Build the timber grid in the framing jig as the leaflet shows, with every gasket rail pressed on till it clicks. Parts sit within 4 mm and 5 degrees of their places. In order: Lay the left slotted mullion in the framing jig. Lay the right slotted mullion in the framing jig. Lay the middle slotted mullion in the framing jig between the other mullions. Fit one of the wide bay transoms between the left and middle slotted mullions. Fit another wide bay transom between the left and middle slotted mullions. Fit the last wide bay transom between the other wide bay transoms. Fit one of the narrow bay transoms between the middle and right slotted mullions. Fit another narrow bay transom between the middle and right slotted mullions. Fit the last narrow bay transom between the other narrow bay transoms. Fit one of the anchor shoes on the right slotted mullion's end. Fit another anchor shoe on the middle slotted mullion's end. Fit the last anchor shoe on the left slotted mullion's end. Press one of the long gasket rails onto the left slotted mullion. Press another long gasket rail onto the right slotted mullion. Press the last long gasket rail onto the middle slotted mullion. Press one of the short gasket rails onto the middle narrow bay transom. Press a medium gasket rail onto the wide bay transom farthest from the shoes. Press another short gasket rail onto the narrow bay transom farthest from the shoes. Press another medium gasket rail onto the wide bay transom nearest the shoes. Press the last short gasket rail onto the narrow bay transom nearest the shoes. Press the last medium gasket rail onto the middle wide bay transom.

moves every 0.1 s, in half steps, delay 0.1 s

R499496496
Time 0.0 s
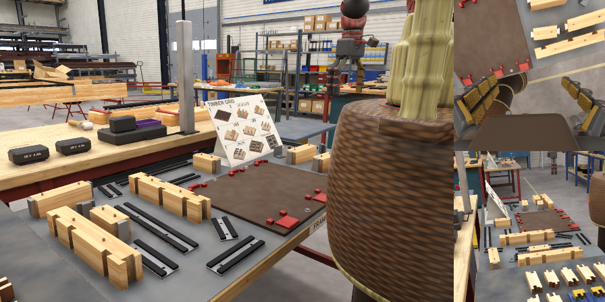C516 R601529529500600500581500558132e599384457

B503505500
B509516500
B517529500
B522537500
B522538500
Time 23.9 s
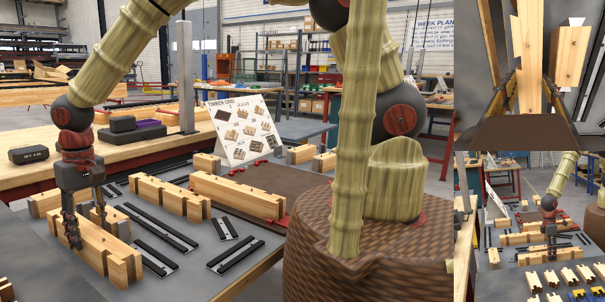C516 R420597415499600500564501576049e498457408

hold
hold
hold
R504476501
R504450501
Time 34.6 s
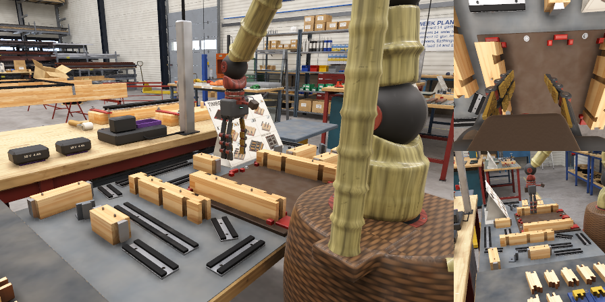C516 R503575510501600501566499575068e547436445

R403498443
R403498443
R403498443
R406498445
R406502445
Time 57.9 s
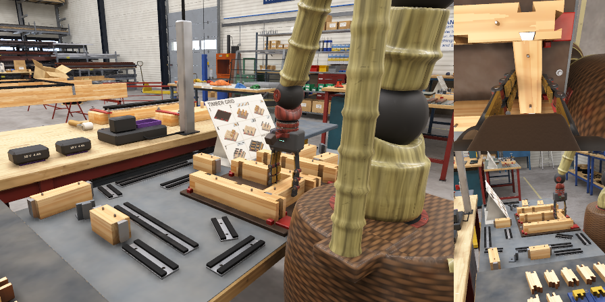C516 R542594478500600501575500434057e562433432

R502498498
hold
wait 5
R504498499
hold
hold
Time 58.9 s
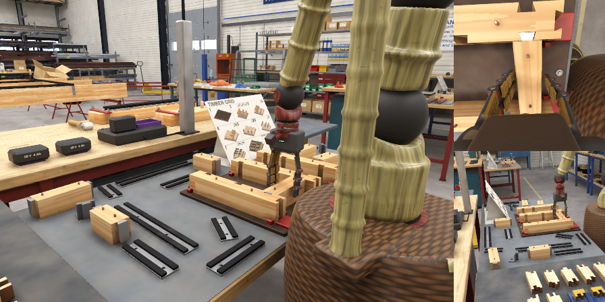C516 R543594478500600501575500434063e562433432

hold
R500476500
R498452498500500500505
R490426500
R475416498
R441426500498500500500
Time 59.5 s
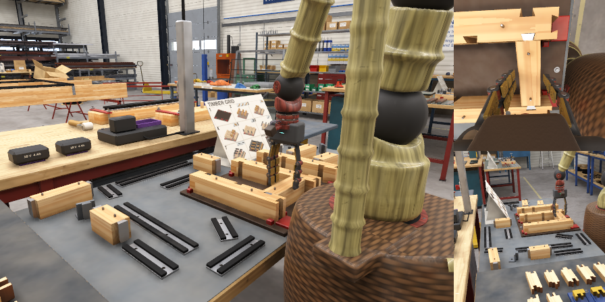C516 R542586478500600501575500434063e565429425

R411450499496500501500
R391472502494500503500
R387486501495498505500
R386494499495498505500
R388496496493498507500
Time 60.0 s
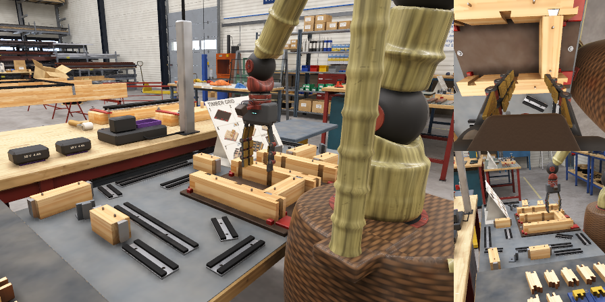C516 R519574478500600499575499434068e560427422

R388496496
R388498498495500507500
R386498499493500509500
R386498499493498509500
R386498499495498507500
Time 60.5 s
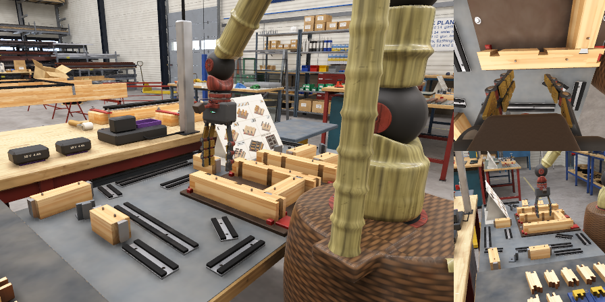C516 R489574477496600494576499435068e545431430

R386500497495500507500
R386498499495500507500
R388498498495498507500
R386498499495498507500
R386498499495498507500
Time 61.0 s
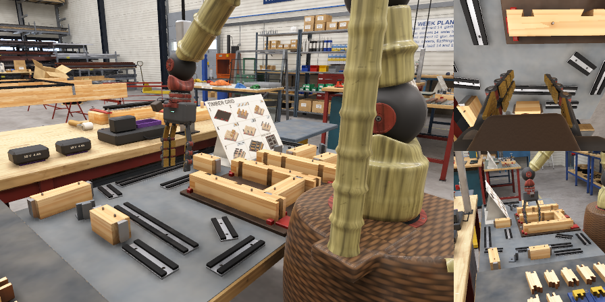C516 R459574477493599490577499436068e529438435

R386498499495500507500
R388498498495500507500
R388500498495500509500
R388498498495498509500
R386498499495498507500
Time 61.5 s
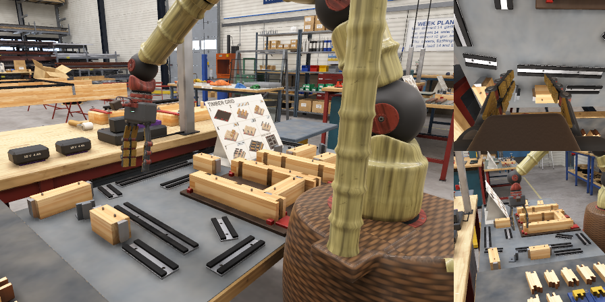C516 R429574477489598485578499437068e512449440

R386498499495500507500
R386500499495500507500
R388500498495500507500
R388504498495498507500
R390508498
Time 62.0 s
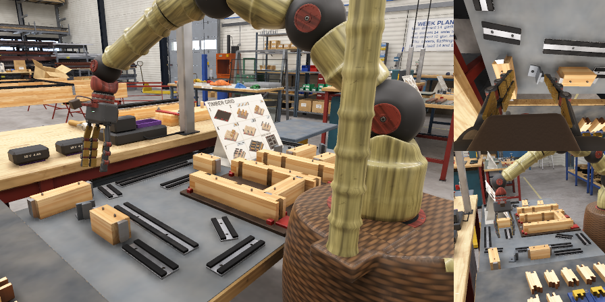C516 R399574476486597480579499438068e495466444

R402518498497500505500
R416528498
R449534498
R480532499
R500518498
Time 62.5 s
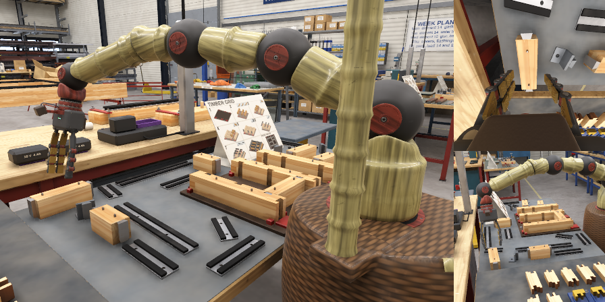C516 R375580476485596478579499439068e480493447

hold
hold
hold
hold
hold
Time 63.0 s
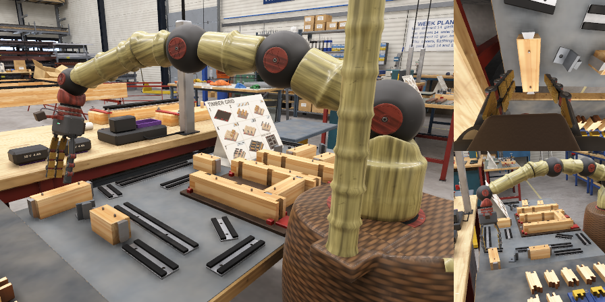C516 R375583476483596478579500439068e480494447

R506496499
R508494499
Re496528501
hold
hold
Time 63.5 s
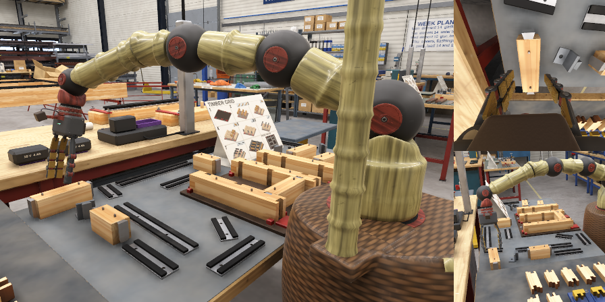C516 R375583476483596478579500439068e480494447

hold
R506510497
R505526495500500502500
R505542495
R505542495
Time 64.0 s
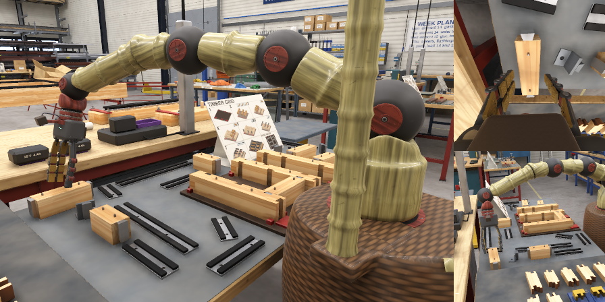C516 R375587476483596478579500439068e480495447

R506538497
R506524499
R504510499
hold
hold
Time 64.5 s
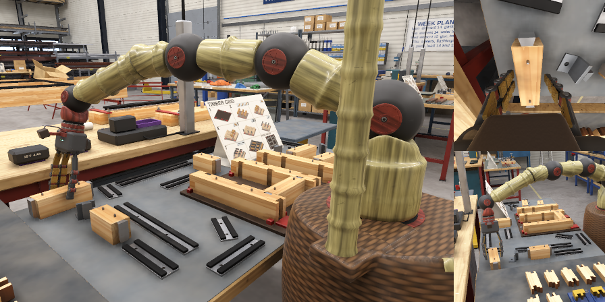C516 R375595476483596478579500439068e479499447

R506494499500500502469
hold
hold
R504496497
hold
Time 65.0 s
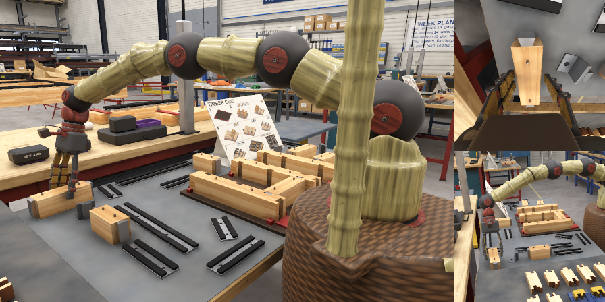C516 R375595476482596478579501439063e479498447

hold
hold
hold
hold
hold
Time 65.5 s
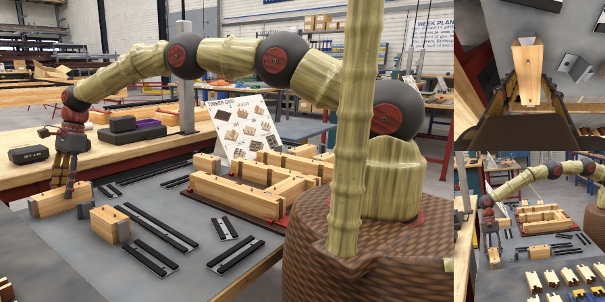C516 R375595476482596478579501439049e479498447

hold
hold
R504478499
R504454499
R509422503
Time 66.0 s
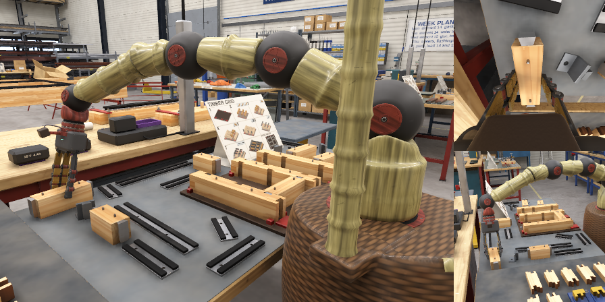C516 R375594475482596478579500439049e480498447

R521402507500500500500
R540398512
R558406519498502500500
R577426526
R592444531
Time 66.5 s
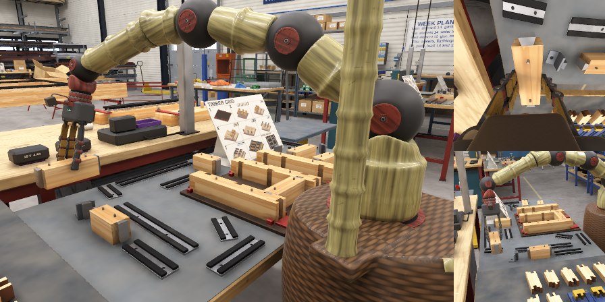C516 R384571479481596478578501438049e487480446

R601466534498502498500
R603478536
R605490535
R605494535500500500500
R607496535498502500500
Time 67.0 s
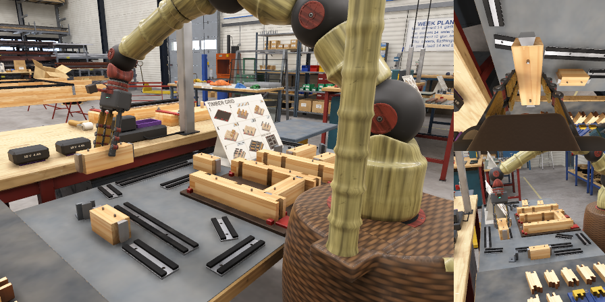C516 R410566488481596477578501437049e503461448

R607494535
R605494535
R605496535
R605496535498502498500
R605496535
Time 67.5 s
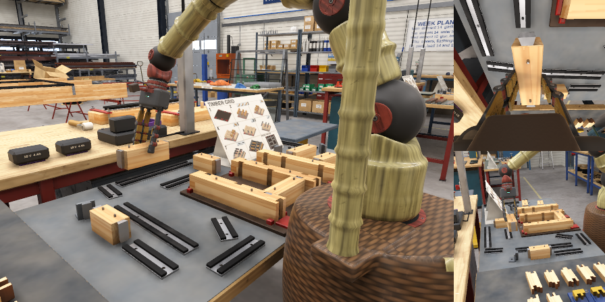C516 R437566497480595477577501436049e519450451

R605496535500502500500
R605496535500502500500
R605494535
R605496535
R605496535498502498500
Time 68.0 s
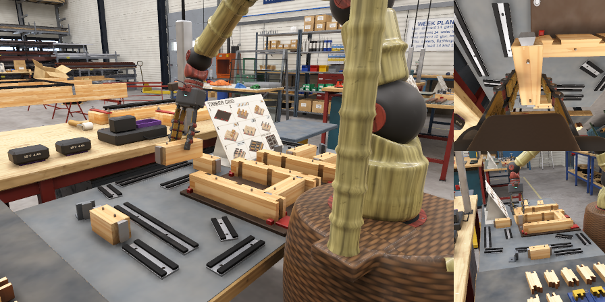C516 R464566506479595477576501435049e533444453

R605498535
R605502535
R603506536500500500500
R594516531
R580526527
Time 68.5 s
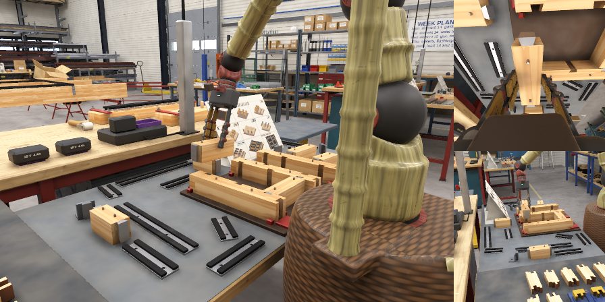C516 R491567516478594476575501434049e545442456

R547534514
R519530505
R502516500
R500502498
Re498518502
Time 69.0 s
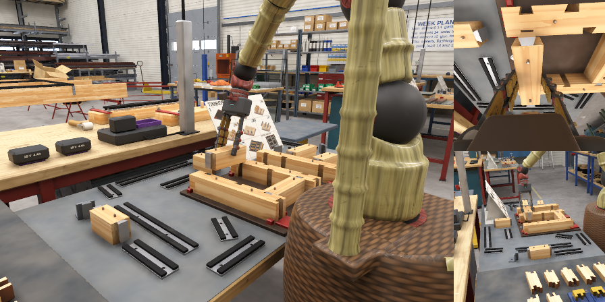C516 R499575519479595476575500434049e549444460

hold
hold
hold
R500500498
R498504498500502500500
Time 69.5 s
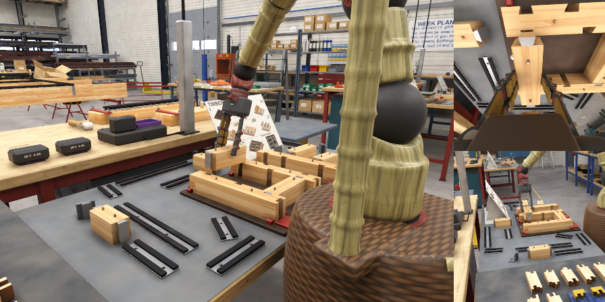C516 R499575519479595476575500434049e549445460

R499506496
R500506498
R502506500498500502500
R504506501
R504504501
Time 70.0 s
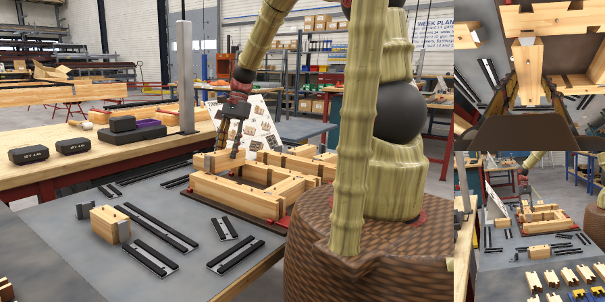C516 R498577519478594475574500433049e548446461

R504502499502500500500
R502502498506500497500
R501502496505500495500
R499504496505500495500
R499504496503500495500
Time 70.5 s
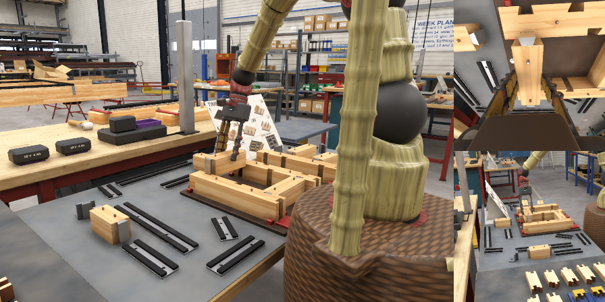C516 R499579519480595478574500433049e548447461

R500502498
hold
hold
hold
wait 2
R500494498
